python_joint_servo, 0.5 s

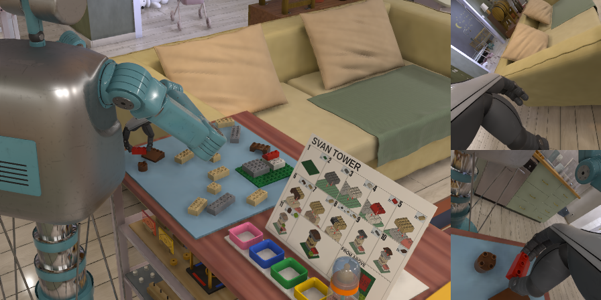R joints 38 32 -46 102 77 -82 -59, 381 -104 862, 0 0 -100, -27 96 0, 42, tips 15 19 124, 21 75 125, 4 76 125. L joints 54 17 -37 81 20 -81 32, 625 161 947, 0 0 -100, -100 0 0, 73, tips 15 -3 124, 21 -91 125, 4 -91 125. Torso joints 338. Base. Camera -1199 -839 1852, 83 23 -50, 27 -96 1
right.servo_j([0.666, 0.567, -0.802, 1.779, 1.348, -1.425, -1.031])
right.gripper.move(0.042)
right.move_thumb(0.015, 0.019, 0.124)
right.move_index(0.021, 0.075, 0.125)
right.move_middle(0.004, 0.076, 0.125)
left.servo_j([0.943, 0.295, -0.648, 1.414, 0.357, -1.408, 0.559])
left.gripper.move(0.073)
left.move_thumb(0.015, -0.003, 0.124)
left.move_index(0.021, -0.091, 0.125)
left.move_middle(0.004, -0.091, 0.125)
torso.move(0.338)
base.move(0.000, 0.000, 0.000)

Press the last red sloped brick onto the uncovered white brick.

right.servo_j([0.512, 0.766, -0.638, 1.894, 1.318, -1.262, -0.805])
right.gripper.move(0.027)
right.move_thumb(0.017, 0.043, 0.118)
right.move_index(0.021, 0.059, 0.122)
right.move_middle(0.005, 0.067, 0.123)
left.move_thumb(0.015, -0.002, 0.124)
